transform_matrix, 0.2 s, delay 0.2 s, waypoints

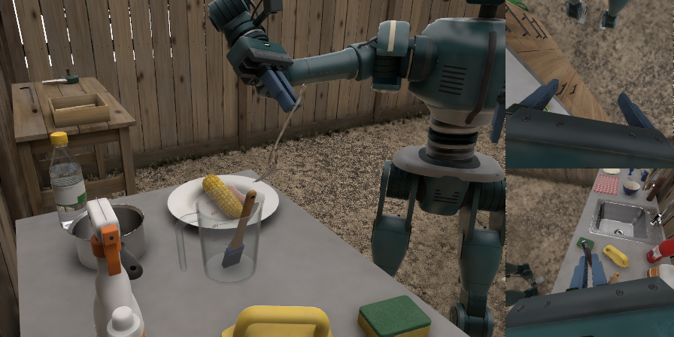R 555 -375 325, 43 65 -63, 89 -40 21, 9. L 382 45 250, 0 0 -100, 0 100 0, 110. Camera 1201 -253 502, -88 -25 -41, -28 96 1
right matrix: 0.115 0.894 0.433 0.555 0.649 -0.398 0.649 -0.375 0.752 0.207 -0.626 0.325; gripper: 0.009
left matrix: -1.000 0.000 0.000 0.382 0.000 1.000 -0.001 0.045 0.000 -0.001 -1.000 0.250; gripper: 0.110

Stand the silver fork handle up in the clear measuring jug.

right matrix: 0.230 0.795 0.561 0.580 0.371 -0.605 0.704 -0.471 0.900 0.047 -0.434 0.326; gripper: 0.000
left matrix: -1.000 0.000 0.000 0.383 0.000 1.000 0.000 0.044 0.000 0.000 -1.000 0.250
